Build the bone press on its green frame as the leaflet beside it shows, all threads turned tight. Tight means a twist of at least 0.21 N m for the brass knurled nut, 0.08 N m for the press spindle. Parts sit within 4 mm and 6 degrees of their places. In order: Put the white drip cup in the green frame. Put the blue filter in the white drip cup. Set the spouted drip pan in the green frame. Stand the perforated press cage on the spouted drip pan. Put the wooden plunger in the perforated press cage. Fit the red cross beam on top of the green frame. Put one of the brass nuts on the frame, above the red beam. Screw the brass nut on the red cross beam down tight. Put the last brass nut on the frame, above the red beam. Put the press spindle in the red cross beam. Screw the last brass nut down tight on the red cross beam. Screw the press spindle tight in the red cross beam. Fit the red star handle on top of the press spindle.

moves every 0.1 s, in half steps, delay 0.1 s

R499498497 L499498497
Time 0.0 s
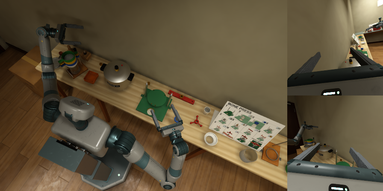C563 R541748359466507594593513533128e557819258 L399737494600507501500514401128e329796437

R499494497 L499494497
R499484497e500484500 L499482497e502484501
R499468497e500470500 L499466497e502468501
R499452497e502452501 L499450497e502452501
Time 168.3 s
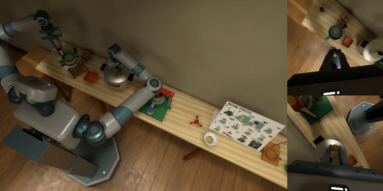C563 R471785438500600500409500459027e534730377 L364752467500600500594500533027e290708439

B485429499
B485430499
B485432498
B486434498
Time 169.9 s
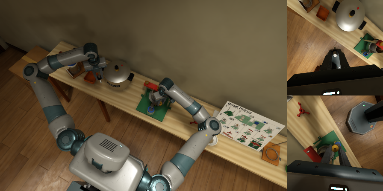C563 R545785381500600500408500460027e605730321 L439752411500600500595500532027e361708386

hold
hold
R501496503500486500500
R508494506500472500500
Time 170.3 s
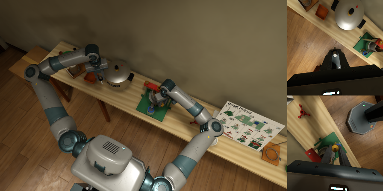C563 R546785380500600500409500459027e605730320 L440752410500600500595500532027e362708385

R516492512500452500500
R521492517502436501500
R523490522502420501500
R523490525502412501500
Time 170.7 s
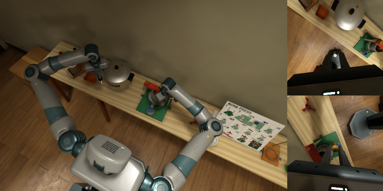C563 R548784382500600500423500436027e605730321 L440752410500600500595500532027e362708385

R524488527501408498500
R524488527501406498500
R526488528503404499500
R527488527502404501500e495484506
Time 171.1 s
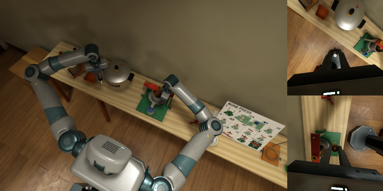C563 R552783387500600500466500406027e604728322 L440752410500600500595500532027e362708385

R527488527502404501500
R524490527500404500500
R524490527501404498500
R524490527503404499500
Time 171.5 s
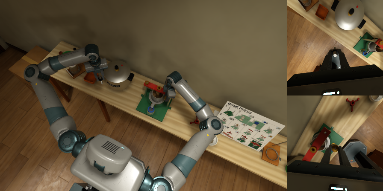C563 R556781392499600499520500402027e603726323 L440752410500600500595500532027e362708385

R526488528503404499500
R527488527502404501500
R527488527502404501500
R527488527502404501500e487486514
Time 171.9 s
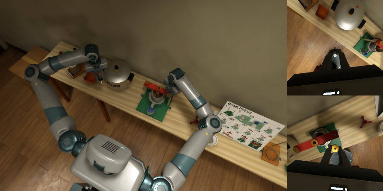C563 R560780397499600500568500426027e602725324 L440752410500600500595500532027e362708385

R526490528503404499500e486486515
R524490527503406499500e483488516
R523494525501412498500e481492515
R521500521500422500500e484498514
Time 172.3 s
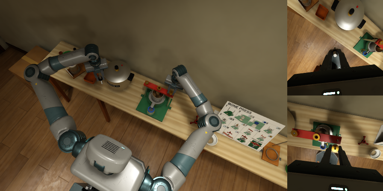C563 R564778403499600500596501472027e600722326 L440752410500600500595500532027e362708385

R517518515500440500500e488506512
R513534511502456501500
R507532504
hold
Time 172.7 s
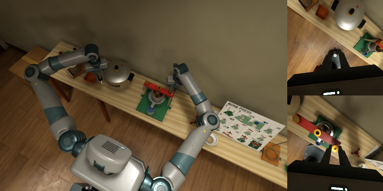C563 R567782406499600500600501505027e599724327 L440752410500600500595500532027e362708385

R502504496500496500500
R500500496
hold
hold
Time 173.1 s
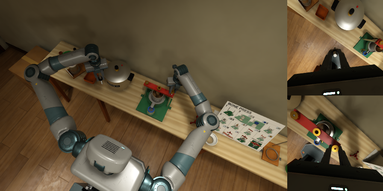C563 R567783406499600500600501508027e599724327 L440752410500600500595500532027e362708385

hold
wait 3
R503498495
hold
hold
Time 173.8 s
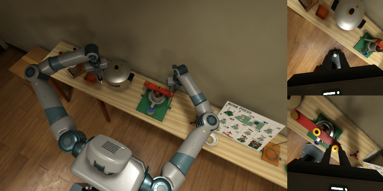C563 R567784406499600500600501508027e599724327 L440752410500600500595500532027e362708385

hold
hold
R502506496
R504514495501500498500
R504520495
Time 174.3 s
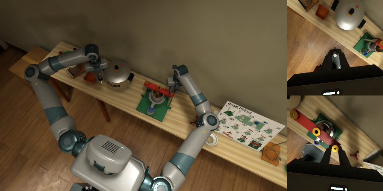C563 R568785406500600500600500508027e599725326 L440752410500600500595500532027e362708385

R504522497
hold
hold
hold
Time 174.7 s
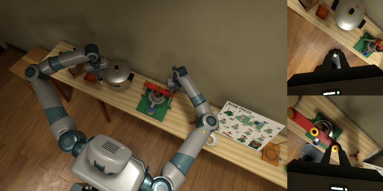C563 R568788406500600500600500508027e599727326 L440752410500600500595500532027e362708385

hold
R502504496
R502508496
R502510496
R502506496502502501500
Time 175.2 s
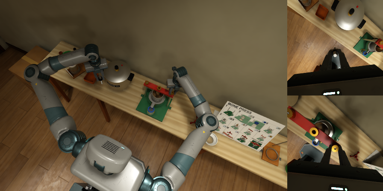C563 R568789406500600500600500508027e599728326 L440752410500600500595500532027e362708385

R500502496502516501500
R500500496500536500500
R500498496500572500500
R501498498500604500500
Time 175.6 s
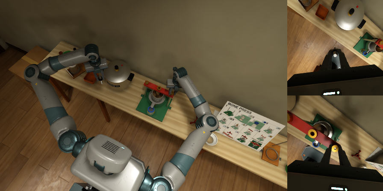C563 R568790406500600500600500490027e600728326 L440752410500600500595500532027e362708385

R502496496500626500500e492506507
R502496496500636500500
R502496496500640500500
R502496496500640500500e492504507
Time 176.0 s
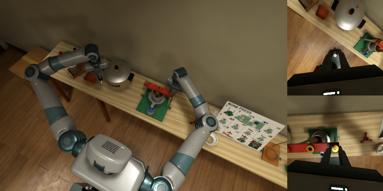C563 R568790406500600500567500426027e599730326 L440752410500600500595500532027e362708385

R502496496500640500500
R502496496500640500500
R502496496500640500500e493504505
R502496496500640500500
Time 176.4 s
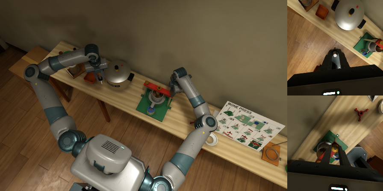C563 R568790406501600500494500400027e599731326 L440752410500600500595500532027e362708385

R502496496500640500500
R502496496500640500500
R502496496500640500500
R502496496500640500500e494506504
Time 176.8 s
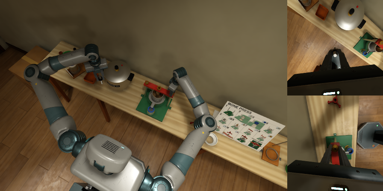C563 R568790406501600500425500434027e598732327 L440752410500600500595500532027e362708385

R502496496500642500500
R502496496500642500500
R500496496500640500500
R500496496500640500500
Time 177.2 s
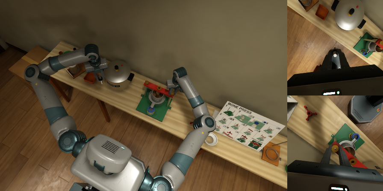C563 R568790406500600499400500508027e598734327 L440752410500600500595500532027e362708385

R500496496500640500500e492512503
R500498496500640500500
R500498496500640500500
R500498496500640500500e495508502
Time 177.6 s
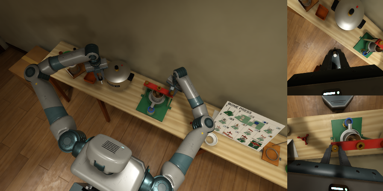C563 R568790406500600499436500577027e597736327 L440752410500600500595500532027e362708385

R500498496500640500500
R500498496500640500500
R502498496500640500500
R502498496500640500500
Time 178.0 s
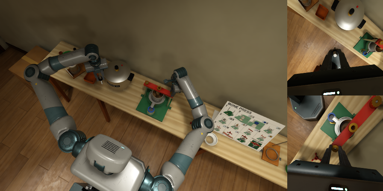C563 R568790406500600500510500599027e597738327 L440752410500600500595500532027e362708385

R502498496500640500500
R502498496500634500500e491514505
R502498496500596500500
R501498498501554498500
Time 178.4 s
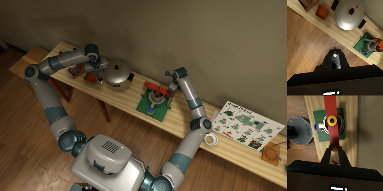C563 R568790406499600500574500567027e596741327 L440752410500600500595500532027e362708385

hold
hold
hold
hold
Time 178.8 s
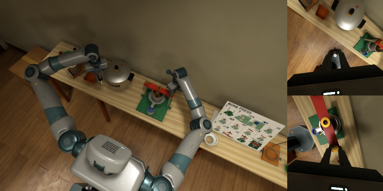C563 R568790406500600500580500560027e596741327 L440752410500600500595500532027e362708385

R502498496500500500512
hold
hold
hold
R500498496501476498500
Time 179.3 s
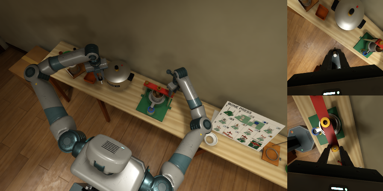C563 R568790406500600500580500560039e596741327 L440752410500600500595500532027e362708385

R500498496500432500500
R499498497500390500500
R501498498500366500500
R501496498502356501500e504478502
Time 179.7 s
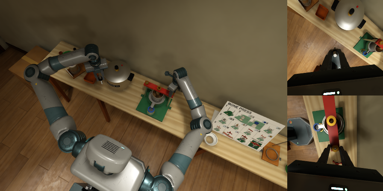C563 R568790406500600500551500586039e596740327 L440752410500600500595500532027e362708385

R500496496502354501500
R501498494500354500500
R501498494500354500500
R502498496500354500500
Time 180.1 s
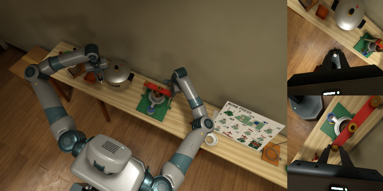C563 R568790405500600500471500596039e598737327 L440752410500600500595500532027e362708385

R501498498500354500500e498484504
R501498498500354500500
R502498496500352500500
R502498496500352500500
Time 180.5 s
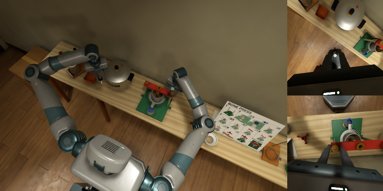C563 R568790406500600500410500543039e598735327 L440752410500600500595500532027e362708385

R502498496500352500500e498486504
R499498497500354500500
R502498496500354500500
R500498496500354500500
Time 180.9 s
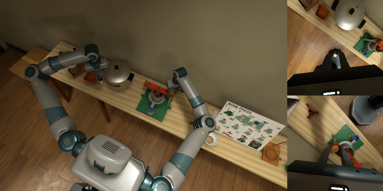C563 R568790406500600499408500462039e598733327 L440752410500600500595500532027e362708385

R502496496500354500500e500486500
R500498496500354500500
R501496498502352501500
R499498497502352501500
